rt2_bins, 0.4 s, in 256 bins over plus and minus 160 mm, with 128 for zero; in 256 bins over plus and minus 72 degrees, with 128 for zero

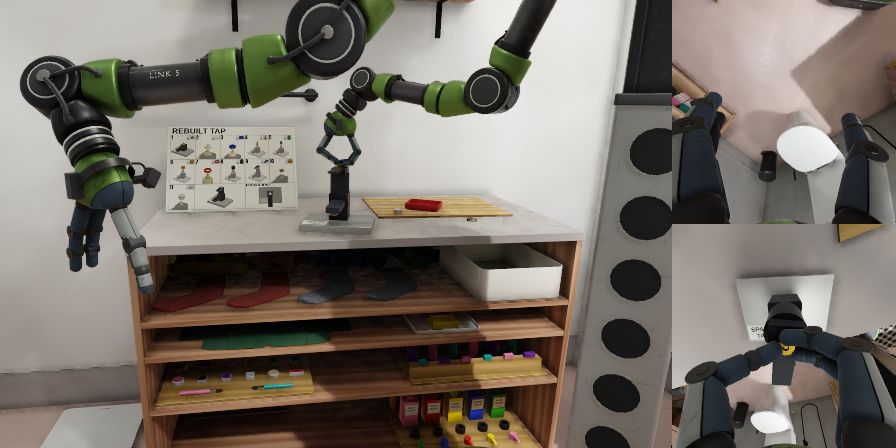R 634 -196 173, 1 0 -100, -87 -49 -1, 3, tips 0 -10 125, 12 5 129, -12 14 133. L 443 593 129, 0 0 -100, -100 0 0, 126, tips 0 75 145, 12 -74 147, -12 -74 147. Base. Camera -142 906 344, 56 -79 -24, -81 -58 1

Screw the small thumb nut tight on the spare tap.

0 119 101 141 127 128 132 215 128 121 129 128 137 129 128 134 128 128 128 128 128 128 128 0 128 128 128 128 128 128 128 128 128 128 128 128
